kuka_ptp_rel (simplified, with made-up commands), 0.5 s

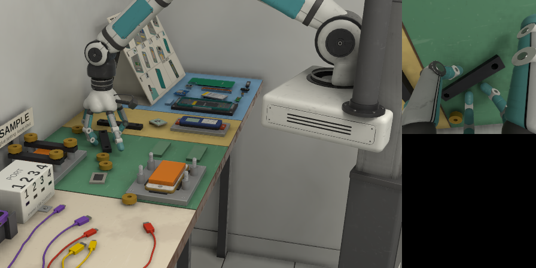R joints -16 55 80 0 45 -28, 665 171 17, 0 0 -100, 72 70 0, 48, tips 0 -32 146, 113 -37 129, 19 26 146, -19 26 147, -112 -36 130. Torso joints 723. Base. Camera -336 1358 654, 46 -80 -37, -86 -51 3

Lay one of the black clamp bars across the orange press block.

GRIP(22.8)
SET_thumb({thumb_x 0.0, thumb_y 13.8, thumb_z -0.4})
SET_middle({middle_x -8.2, middle_y -11.1, middle_z 0.0})
SET_ring({ring_x 9.1, ring_y -12.2, ring_z 0.5})
